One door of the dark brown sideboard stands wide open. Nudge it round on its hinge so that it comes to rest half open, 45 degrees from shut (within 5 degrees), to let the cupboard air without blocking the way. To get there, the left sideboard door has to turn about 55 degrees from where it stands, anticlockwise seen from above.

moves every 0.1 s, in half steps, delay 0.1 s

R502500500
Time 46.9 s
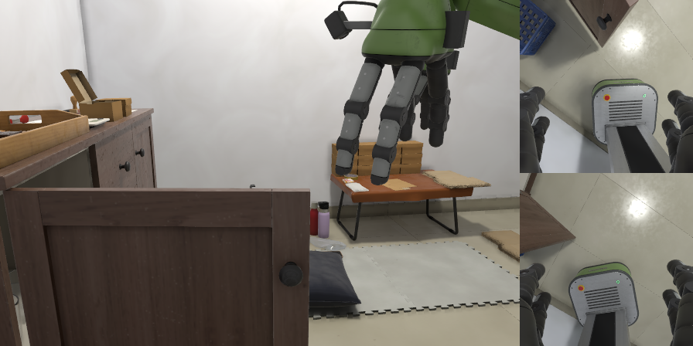C514 R576521432490599501576507564126t518426647i518574647m482574647r482426647e642484391 L539517352499599514566490574126t518574647i518426647m482426647r482574647e598485302

L492508501499496504500
L478522502497488509500
L464538504497480515500
L450550507495474519500
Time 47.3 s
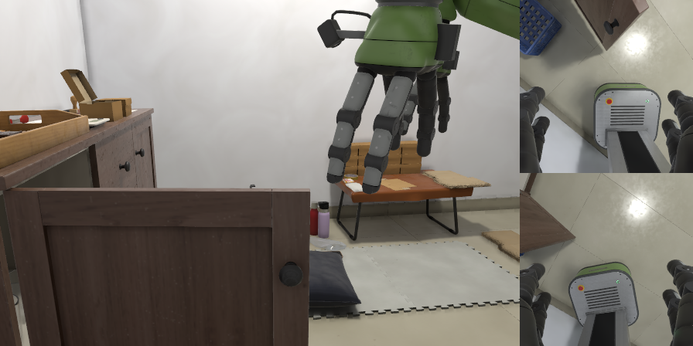C514 R576521432490599501576507564126t518426647i518574647m482574647r482426647e642484391 L536521352494599512562494578126t518574647i518426647m482426647r482574647e597487302

L442556506498472521500
L436556507500472522500
L432556506504472524500
L426556505508472523500
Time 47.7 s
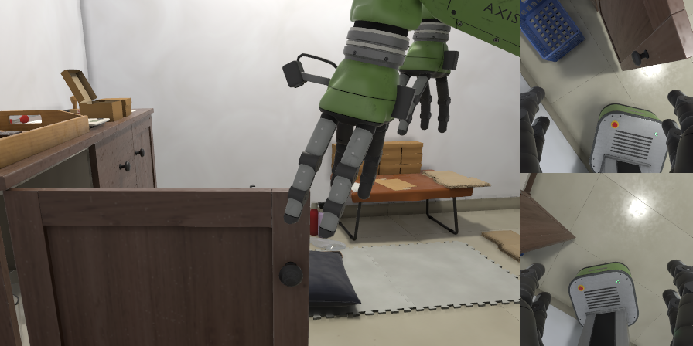C514 R576521432490599501576507564126t518426647i518574647m482574647r482426647e642484391 L522533354477597507544504590126t518574647i518426647m482426647r482574647e593498304

L423552504514474522500
L421548502520476521500
L424538497528482519500
L428530495531488517500
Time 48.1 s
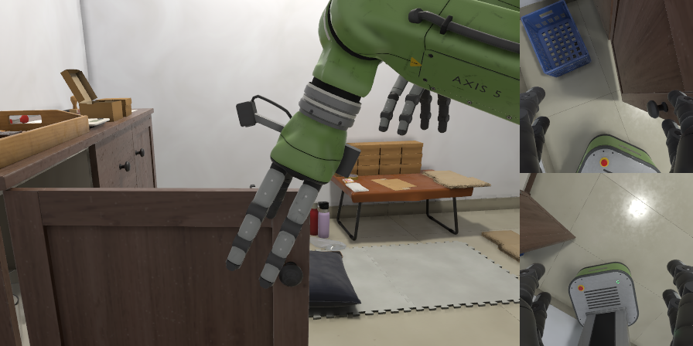C514 R576521432490599501576507564126t518426647i518574647m482574647r482426647e642484391 L504545355462591513526498597126t518574647i518426647m482426647r482574647e591505306

R502498498 L442518494531492513500
L460508495524496508500
L479502496515500505500
L493500497
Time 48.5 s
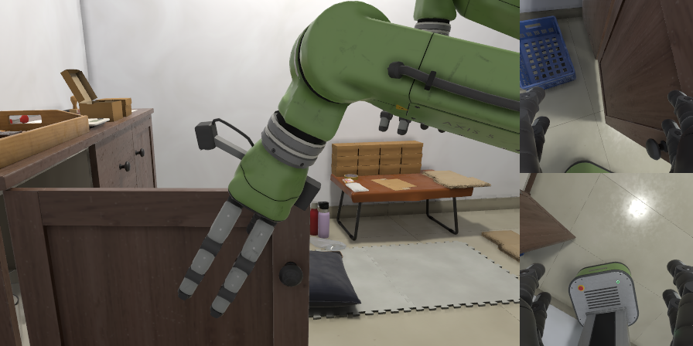C514 R576521432490599501576507564126t518426647i518574647m482574647r482426647e642484391 L492548355454584528522480596126t518574647i518426647m482426647r482574647e591507307

hold
hold
hold
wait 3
L502502524500498500500
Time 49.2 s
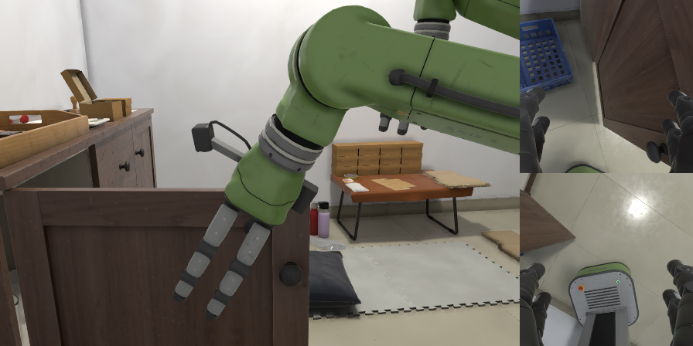C514 R576521432490599501576507564126t518426647i518574647m482574647r482426647e642484391 L492548355454584529522479595126t518574647i518426647m482426647r482574647e591508307

L502504546
L503504548500498500500
L503502540
L503500538502500502500
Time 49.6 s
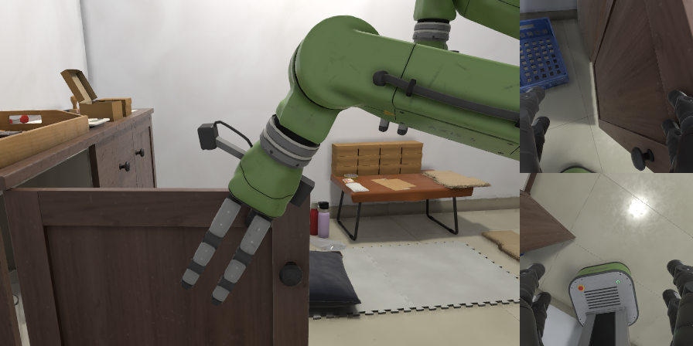C514 R576521432490599501576507564126t518426647i518574647m482574647r482426647e642484391 L492549363453584528521479596126t518573647i518426647m482426647r482574647e589508308

L502500542
L497498553503500504500
L496500566503500506500
L491500575503502506500t500502499
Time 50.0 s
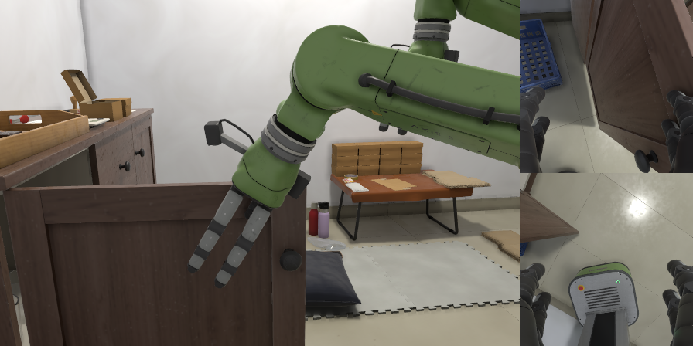C514 R576521432490599501576507564126t518426647i518574647m482574647r482426647e642484391 L492549374451582529521478595126t518573647i518426647m482426647r482574647e585508311

L487500577503502506500
L481500577505500505500
L479500577505500505500
L477500575503502506500
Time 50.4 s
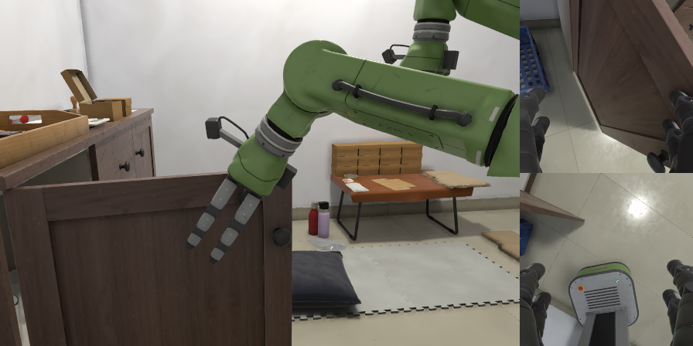C514 R576521432490599501576507564126t518426647i518574647m482574647r482426647e642484391 L488550392448580531522477595126t518574646i518426647m482426647r482574647e577508318

L473498574503502506500t500500501
L468500571505500505500
L466500569505500505500
L463500564503502506500
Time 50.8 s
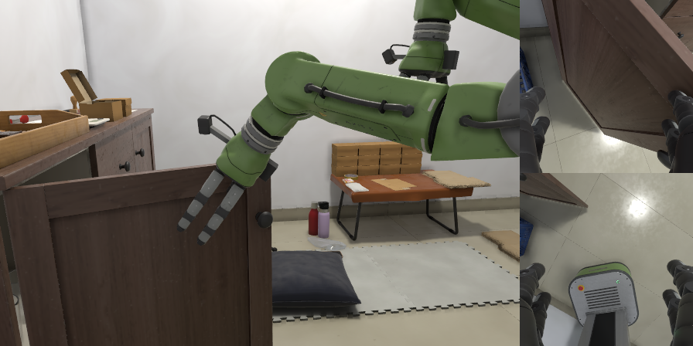C514 R576521432490599501576507564126t518426647i518574647m482574647r482426647e642484391 L481550408446577533523476594126t518574647i518426647m482426647r482574647e569505329

L462500560503502506500t500500499
L463498553505500503500
L464498547505500503500
L464498539503500504500
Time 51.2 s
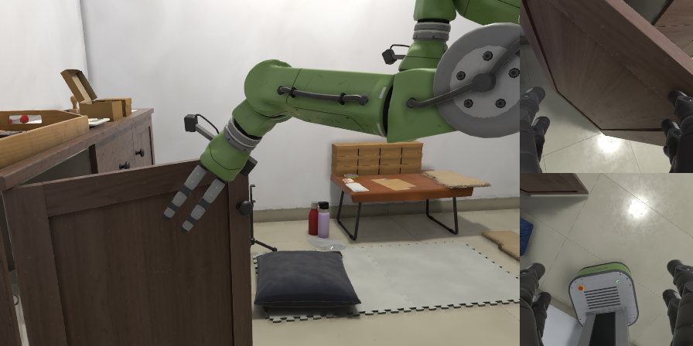C514 R576521432490599501576507564126t518426647i518574647m482574647r482426647e642484391 L473550422443574535525474593126t518574647i518426647m482426647r482574647e560500340

L468500534503500504500
L469500530503500504500
L472500527
L476498523502502502500
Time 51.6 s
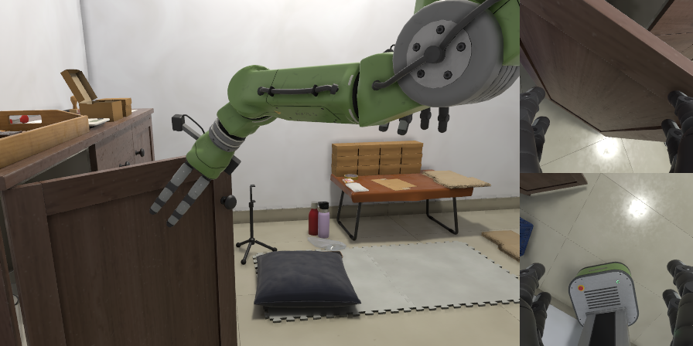C514 R576521432490599501576507564126t518426647i518574647m482574647r482426647e642484390 L465551430441572536525474593126t518574646i518426647m482426647r482574647e553494348

L481498518
L484498511500500502500
L487498508
L491498506500500502500
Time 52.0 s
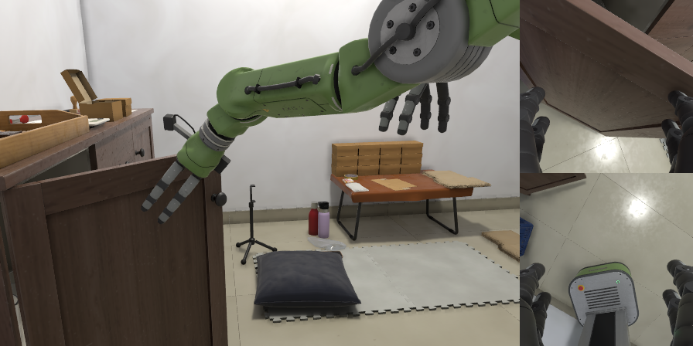C514 R576521432490599501576507564126t518426647i518574647m482574647r482426647e642484390 L461551434441572537526473593126t518574646i518426647m482426647r482574647e548488354

L494498503
hold
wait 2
L502496500
hold
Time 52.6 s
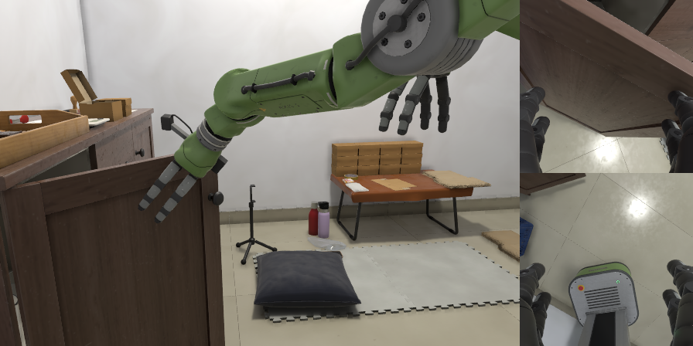C514 R576521432490599501576507564126t518426647i518574647m482574647r482426647e642484390 L459551435441571537526473593126t518574646i518426647m482426647r482574647e546486355

hold
L502496498
hold
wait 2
L520492486
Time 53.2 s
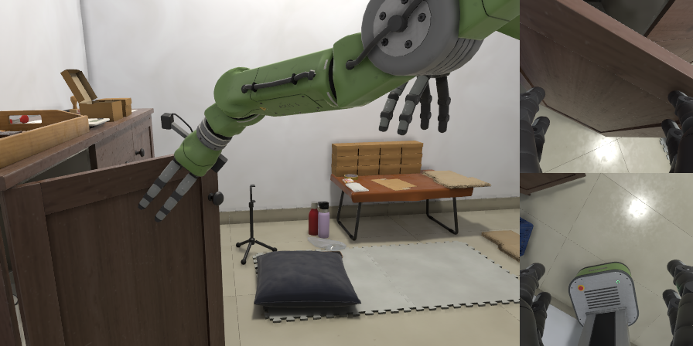C514 R576521432490599501576507564126t518426647i518574647m482574647r482426647e642484390 L459551435441571537526473593126t518574646i518426647m482426647r482574647e546486355

L540484473
L557478457
L568472451
L574474448
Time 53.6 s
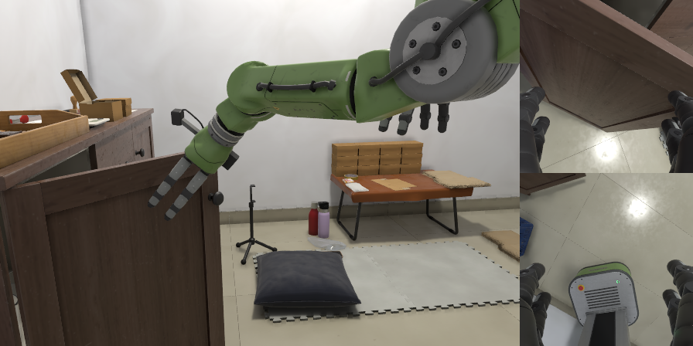C514 R576521432490599501576507564126t518426647i518574647m482574647r482426647e642484390 L467548429441571537526473593126t518574646i518426647m482426647r482574647e554495347

L570476451
L556480460
L540484473
L522492486
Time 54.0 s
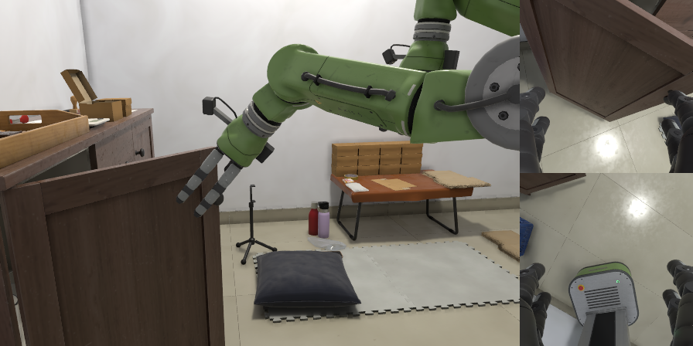C514 R576521432490599501576507564126t518426647i518574647m482574647r482426647e642484391 L481543419441571538526473593126t518574646i518426647m482426647r482574647e566503335

L507498495
hold
hold
hold
hold
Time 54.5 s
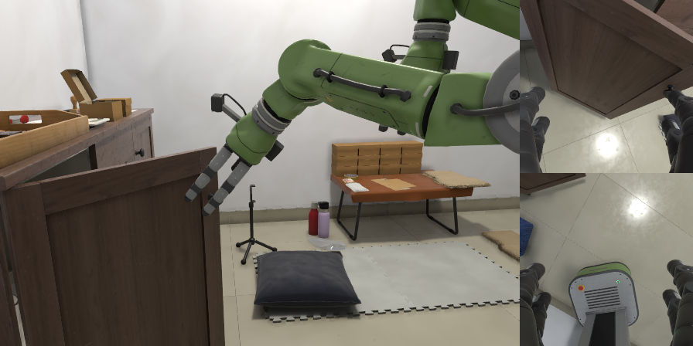C514 R576521432490599501576507564126t518426647i518574647m482574647r482426647e642484391 L484542417441571537526473593126t518574646i518426647m482426647r482574647e568504333

L500500498
hold
hold
hold
hold
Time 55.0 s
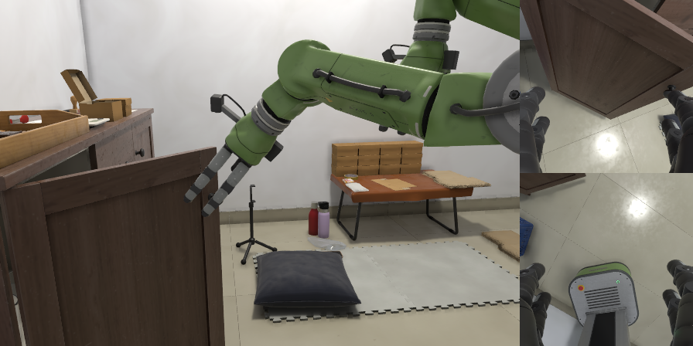C514 R576521432490599501576507564126t518426647i518574647m482574647r482426647e642484391 L484542417441571537526473593126t518574646i518426647m482426647r482574647e568504333

hold
hold
hold
hold
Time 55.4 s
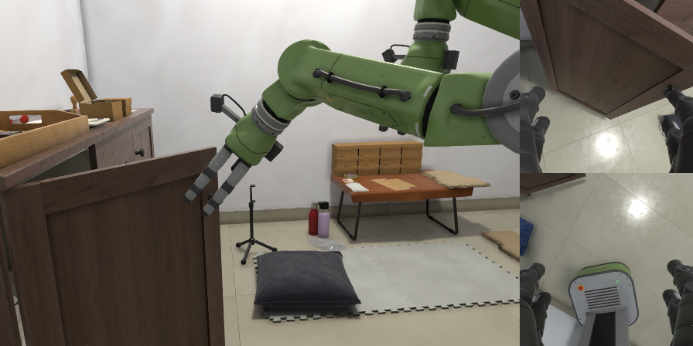C514 R576521432490599501576507564126t518426647i518574647m482574647r482426647e642484391 L484542417441571537526473593126t518574646i518426647m482426647r482574647e568504333

hold
hold
hold
hold
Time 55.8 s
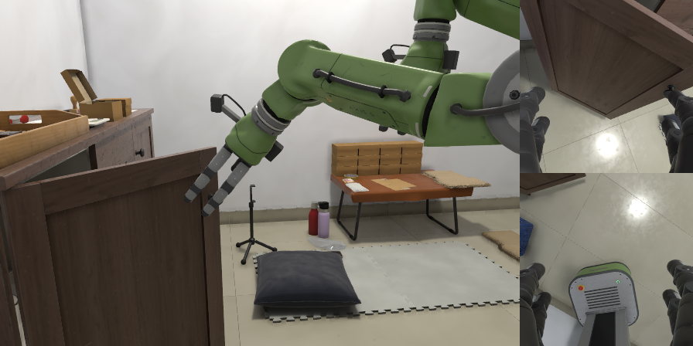C514 R576521432490599501576507564126t518426647i518574647m482574647r482426647e642484391 L484542417441571537526473593126t518574646i518426647m482426647r482574647e568504333

done
